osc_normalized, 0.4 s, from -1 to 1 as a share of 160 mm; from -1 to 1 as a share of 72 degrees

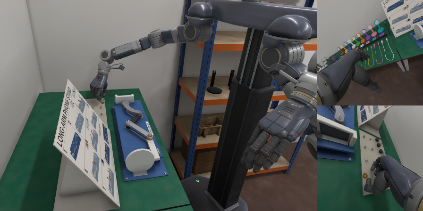R 455 -504 30, 0 0 -100, 71 71 0, 16, tips 17 25 107, 17 68 108, 6 43 74, -10 40 66, -22 39 60. L 337 397 279, 0 0 -100, -100 0 0, 96, tips 15 12 123, 21 -106 124, 4 -106 125, -13 -107 122, -28 -104 102. Base. Camera 781 629 613, -47 -75 -47, -87 50 6

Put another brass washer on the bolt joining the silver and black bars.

[-0.003, 0.008, -0.036, 0.000, 0.000, 0.000, 0.68, 0.000, 0.000, 0.000, 0.000, 0.000, 0.000, 0.000, 0.000, 0.000, 0.000, 0.000, 0.000, 0.000, 0.000, 0.000, 0.000, 0.000, 0.000, 0.000, 0.000, 0.000, -1.00, 0.000, 0.000, 0.000, 0.000, 0.000, 0.000, 0.000, 0.000, 0.000, 0.000, 0.000, 0.000, 0.000, 0.000, 0.000, 0.000, 0.000, 0.000]
